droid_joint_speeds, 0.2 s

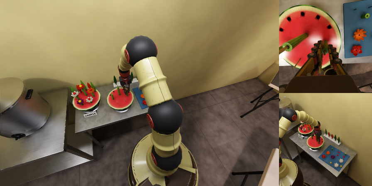R joints 14 22 29 90 1 37 5, 600 -139 168, 2 0 -100, -34 -94 -1, 14. Torso joints 299. Camera 38 145 982, 47 -36 -80, -60 -80 0

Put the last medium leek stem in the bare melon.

[0.00, 0.01, -0.01, -0.01, 0.01, 0.02, -0.01, 0.80, 0.000]
